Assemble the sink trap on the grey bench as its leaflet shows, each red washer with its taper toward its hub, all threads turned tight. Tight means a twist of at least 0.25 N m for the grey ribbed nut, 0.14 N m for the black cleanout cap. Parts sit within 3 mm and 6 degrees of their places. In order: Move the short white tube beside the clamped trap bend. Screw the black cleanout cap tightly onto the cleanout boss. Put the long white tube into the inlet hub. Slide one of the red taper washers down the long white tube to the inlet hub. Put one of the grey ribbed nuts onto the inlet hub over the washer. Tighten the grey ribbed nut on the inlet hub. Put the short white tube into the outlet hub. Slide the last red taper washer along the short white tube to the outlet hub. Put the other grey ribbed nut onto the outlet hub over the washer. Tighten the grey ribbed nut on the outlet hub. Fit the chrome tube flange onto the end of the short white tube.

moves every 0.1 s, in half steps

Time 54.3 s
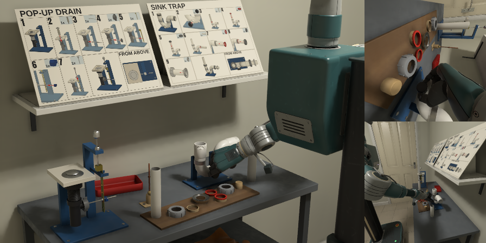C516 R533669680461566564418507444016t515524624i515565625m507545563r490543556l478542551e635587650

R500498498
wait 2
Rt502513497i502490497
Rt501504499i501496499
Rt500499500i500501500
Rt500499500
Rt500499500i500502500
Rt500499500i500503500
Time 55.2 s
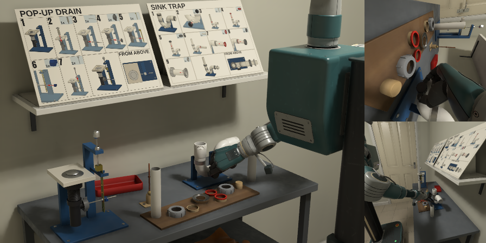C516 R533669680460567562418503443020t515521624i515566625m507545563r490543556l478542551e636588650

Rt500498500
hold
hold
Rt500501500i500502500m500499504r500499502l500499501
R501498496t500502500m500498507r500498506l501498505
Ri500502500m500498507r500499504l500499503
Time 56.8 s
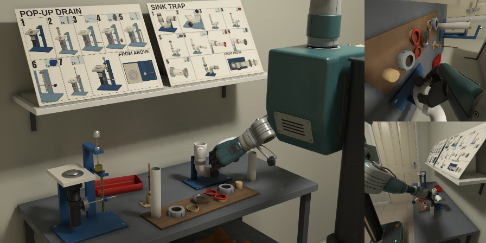C516 R536664682466566567419515444021t515522624i515571625m507543574r490540565l479539559e636579653

R457504468i501495499
R461518469i500501500
R483528485502500500500r500500501
R499532496
R502536498
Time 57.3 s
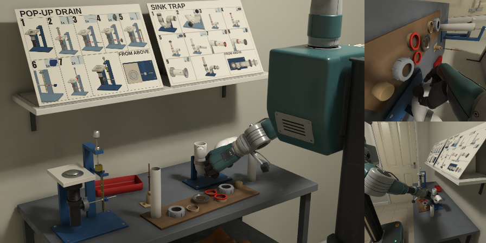C516 R530668678467565568418516444025t510517624i515571625m507543574r490540566l479539559e631585652

R500538500t506506500i500501500
R502532502t507510499
R521514512t505512499
R539494523t504511499
R535480522t502507499
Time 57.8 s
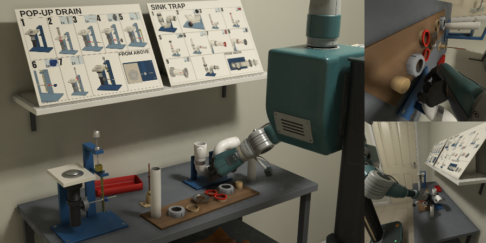C516 R534673681466566567419516444019t517524624i515572625m507543574r490540566l479539559e633587651

R518472509t499499500
R502466502t498496501m500500501
R500460500t497496501i499494500
R502460500i499490499
R498466498i500488499
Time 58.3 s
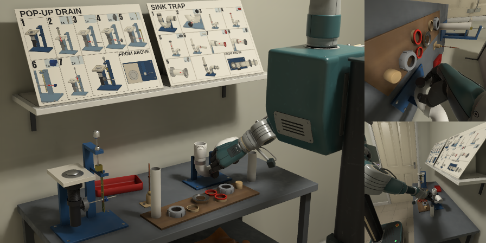C516 R536665682466566567419516444022t515522625i514575626m507543574r490540566l479539559e635580652

R476486482i501490499
R455504468i501494499
R461520469i500501500
R483526485i500504501
R499532494i500504501
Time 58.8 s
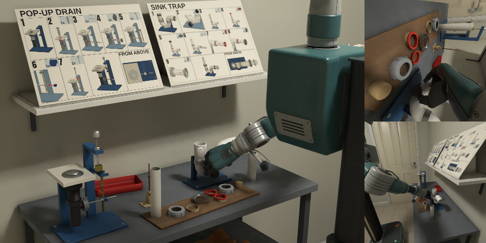C516 R530667678466565568419516444023t510519624i515570626m507543574r490540566l479539559e631583653

R502536498t504502500i500502500
R502542502t508504500
R507540507t513507501
R526528517t516511501
R538500525t511512499
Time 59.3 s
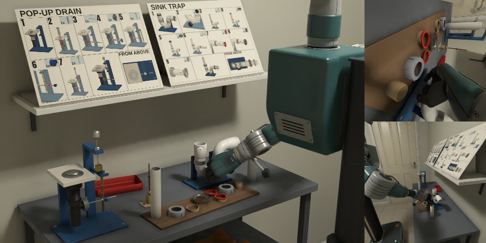C516 R533674681467566568419516444020t518522625i515572625m507543574r490540566l479539559e631588651

R537478521t503506499
R518470507t497499500
R502466500t495497501
R500458498i499494499
R500454500t498498500i499491499
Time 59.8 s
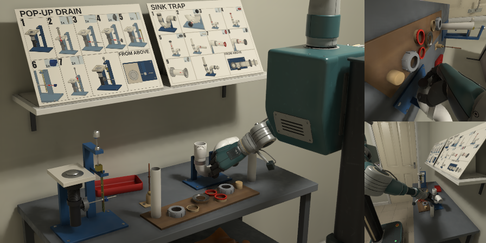C516 R536667682466566567419516444024t516522625i515579626m507543574r490540566l479539559e635582652

R502462502i500488499
R500480500i500490499
Ri500493499
Ri500500499
Ri500503500
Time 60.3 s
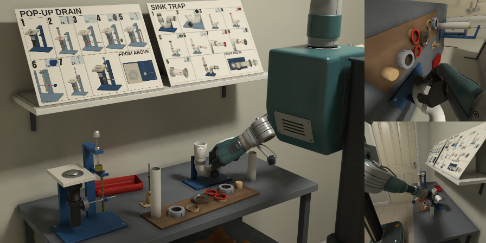C516 R536663683466566567419516444019t515522624i515568624m507543574r490540566l479539559e636578653

Ri500504501
hold
R497500495
R476504480
R457510468
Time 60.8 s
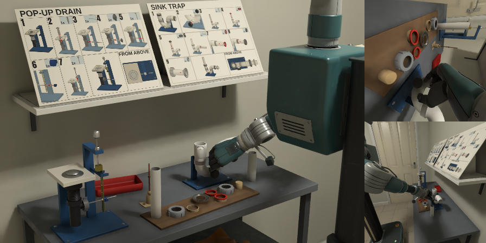C516 R533664680466566567419515444021t515522624i515572626m507543574r490540566l479539559e634579653

R462520471
R483528485
R499532496
R502538498t503504500
R502540502t507506500
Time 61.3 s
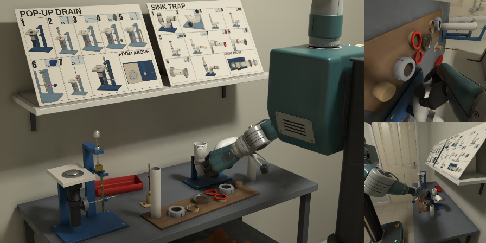C516 R530669678467565568418516445028t507515624i515572626m507543574r490540566l479539559e630586652

R504538499t511507501i500503500
R502526500501498496500t515510501
R497506496504498491500t510511500
R499490494509500486500t505508499e475468517
R501490494513500481500t502508499
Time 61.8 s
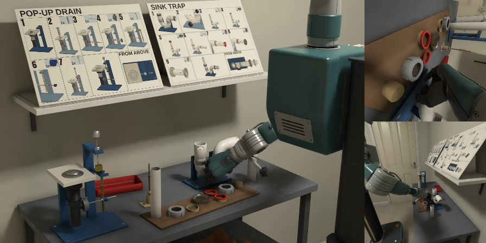C516 R531674679472564571420525445025t521519625i515574626m507543574r490540566l479539559e628586652

R498486492519498474500t500508499
R501482494526498464500t497507499
R501480494524500465500t495506499
R501482496519500472500t493505499
R499488494513500481500t492505498
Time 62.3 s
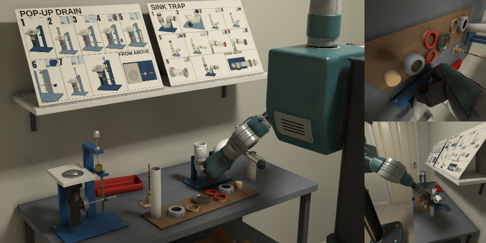C516 R532671680487557581430553452023t520521625i515575626m507543574r490540566l479539559e616576657

R499490496510500488500t492504498
R499494496508500488500t493504499
R499494496506500491500t495503499
Rt497501500
R500498498502500498500t501500500i500496500
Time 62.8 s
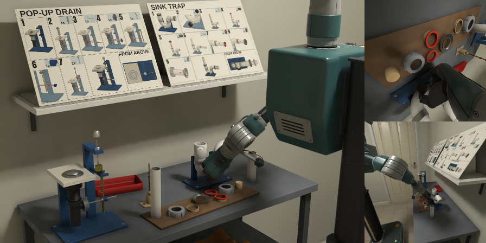C516 R532669680490553584434560455021t512523623i515575626m507543574r490540566l479539559e611574657

Rt502498501i500494500
R500500498t503498501i500494500
Ri500494500
Ri500494500
Ri500494500
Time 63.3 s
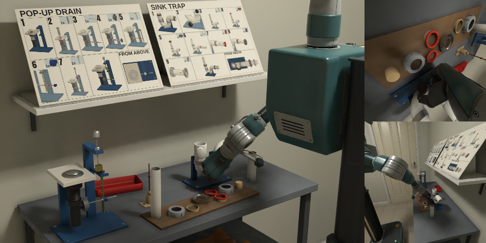C516 R532670680491553584434560455019t515521625i515566626m507543574r490540566l479539559e611574657

Rt500502500i500498500
Rt500507499i501493498m500500499r500500499
Rt501510498i502491497m500500497r500500497l500500497
Rt501507499i501492498
R502498498t501508499i501491498m500500497r500500497l501500497
Rm500500497r500500497l501501498
Rt501508498m500500497l501501498
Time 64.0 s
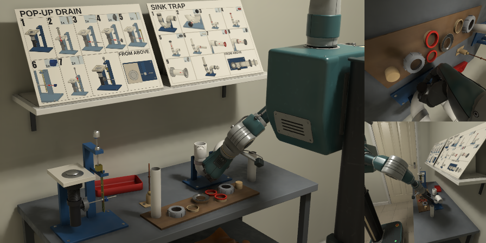C516 R532669680491553584434560455016t515523624i515565626m507543571r491540562l479539556e611574657

Rt501509498i502490497m500500497r500500497l500500498
Ri502489497m500500497l500500498
Rm500500497r499500497l500500498
Rt501510498i501487496m500500497l500501498
Rt501512498i502486496m500500497r500501498
Rt501514497i502484495l500501499
Rt502515497i503483495m500501498r500501499l500501499
Rt502516496r499501499
hold
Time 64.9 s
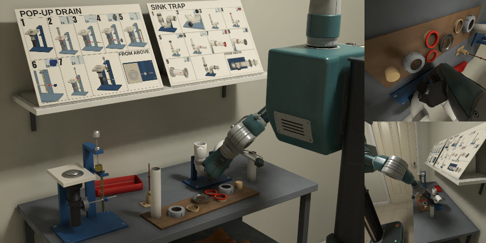C516 R532669680491553584434560455016t515524624i515565626m507544563r490541557l478541551e611574657

R502498498497500505500r500501499
R502498498492500512500
R502496500487500517500
R502496500485500519500
R502496500486500521500
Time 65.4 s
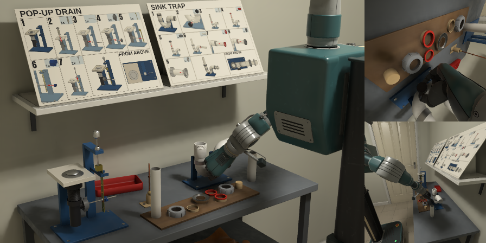C516 R533669680485558580429550451015t513525624i516565626m507544563r490542556l478541551e617575657

R502498500486500521500t504514497i502482494r500501499
R502498500486500521500
R502496498486500521500
R500496498489500516500t506514497i502483494
R500498498494500509500
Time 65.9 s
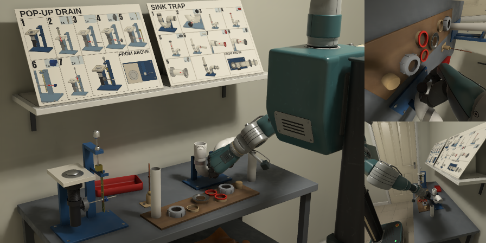C516 R533669680475564573421530446015t512524624i515565626m507544563r490543556l478541551e626579655

hold
hold
Rt507515497
hold
hold
R500496498
hold
hold
R500498498
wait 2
R500498498495500507500t507516496i502484495
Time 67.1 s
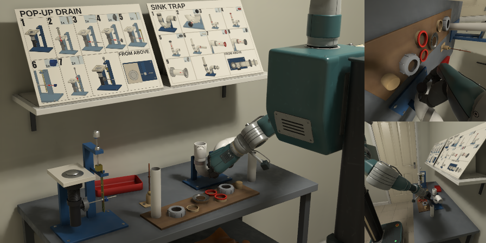C516 R533669680474564573421530446016t514524624i515565625m507544563r490543556l478541551e627579655

R500496498492500512500
R500496498491500514500
R500498498491500514500
R502504498
hold
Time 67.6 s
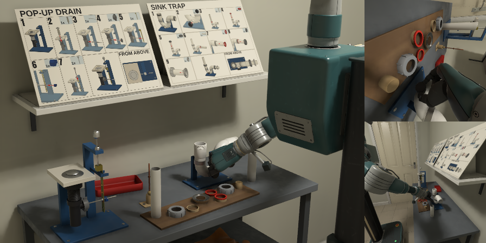C516 R532668680468565569419519444015t515524624i515563625m507544563r490543556l478541551e631582653

hold
R500498498
R500498498500500500500
hold
hold
R500498498
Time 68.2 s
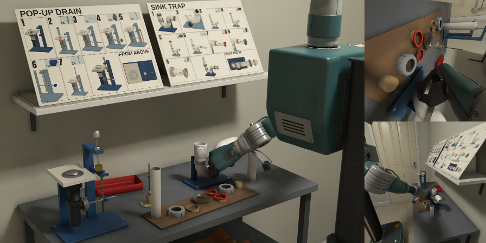C516 R532668680468565569419519444015t516524624i515563625m507544563r490543556l478541551e631582653

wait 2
Rt502515497
hold
R499502496t501508499i501492498
R501504496t501500500i500499500
R501506496t501499500i500501500
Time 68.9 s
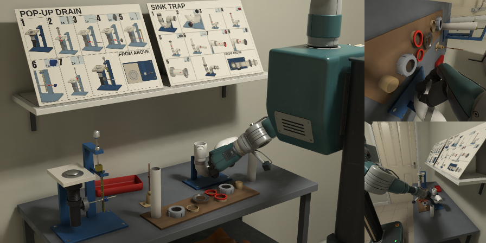C516 R532668680468565569419519444016t516523624i515564625m507544563r490543556l478541551e631582653

Rt501499500i500502500
Rt501499500i500502500
Rt501498500i500502500
Rt501494500i500510500m500499504r500498504l500500502
Rt500493500i500508500m500499506l500499503
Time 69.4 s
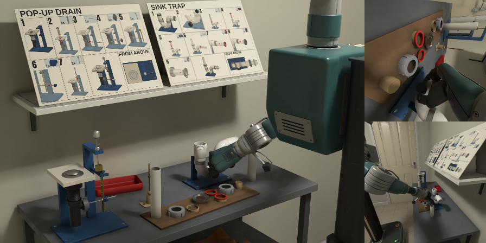C516 R533669680468566568419519444022t516520624i515569626m507544564r490542556l478541551e631583653

Rt499497500m499500506r500498507l500498506
Rt499501500m499500506
Rt499503500m499500505r500499504l500500503
Rm500500504l501500502
Rr500500502
Rr500500502l500500502
Rm500500501
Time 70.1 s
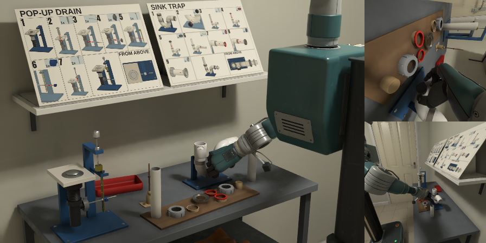C516 R533669680468565568419519444026t515518624i515575626m506543573r490540565l479539558e631583653

Rl500500501
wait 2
R512488477
R520476459496502501500t500498500i500503500
R514472448482516504500t500497500
R495474452466530505500i500503500
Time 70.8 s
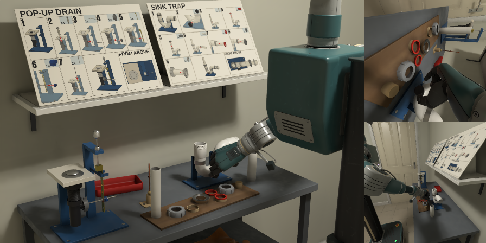C516 R535665674470568567417515447028t515517624i515577626m506543574r490540566l479540559e636581652

R478480453454540505500
R469480457448546506500
R467482460446548507500
R470482461446548507500
R470482461446548507500
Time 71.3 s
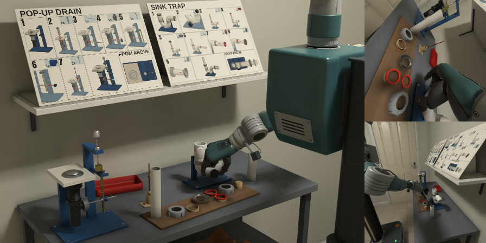C516 R529662662486591539402493481030t515516624i515578626m506543574r490540566l479540559e632583652

R472484461446548507500
R470484461446548507500
R472486461446548507500e485516497
R472484463446548507500
R474486460446548507500
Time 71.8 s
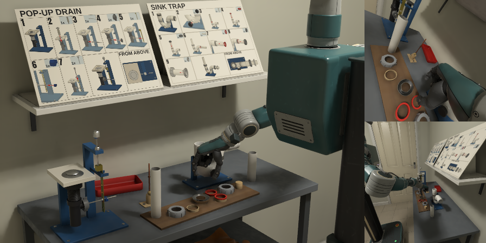C516 R522659652488599498405489528030t515516624i515578626m506543574r490540566l479540559e629587651

R474486462446548507500
R475488458448548506500
R472488451465556509500
R468486441482564512500
R467482435493570514500e477590445
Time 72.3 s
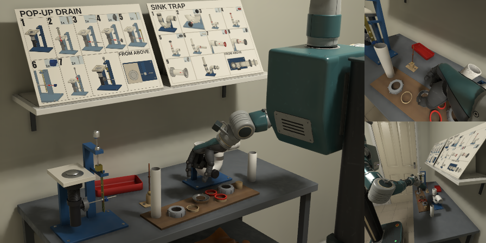C516 R514656639471592472429499571030t515516624i515578626m506543574r490540566l479539559e627600645

R465480438497572515500e457590439
R463482438496574513500e437592431
R463482436496574513500e421590420
R462482434496574513500e407580412
R464482434498572513500e400566406
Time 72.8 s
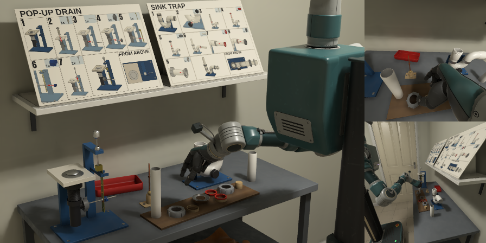C516 R505651625449586494485498599030t515516624i515578626m506543574r490540566l479539559e611622627

R468484441498564511500e405550411
R474486450498552509500e417534423
R481490465499536504500
R487494478500522502500
R494498489500510502500
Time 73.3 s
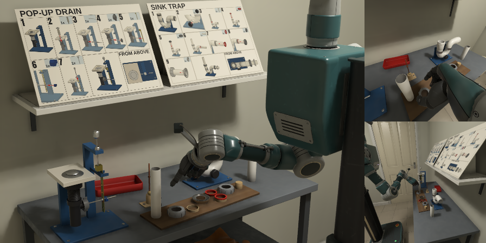C516 R498648615445582514525500597030t515516624i515578626m506543574r490540566l479539559e594630610

hold
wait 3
R500500498
hold
hold
R482510500
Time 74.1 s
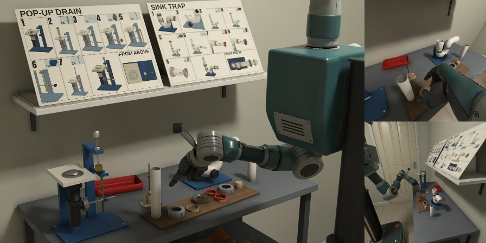C516 R498648615445582515526500596030t515516624i515578626m506543574r490540566l479539559e593630610

R462520502
R447522502
R447516502
R454510505
R464506505
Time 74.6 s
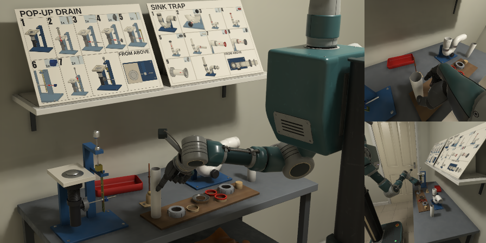C516 R487652616445582515526500596030t515516624i515578626m506543574r490540566l479539559e585629607

R480502502
hold
hold
Rt500504500i500497500
Rt500506500i500495500
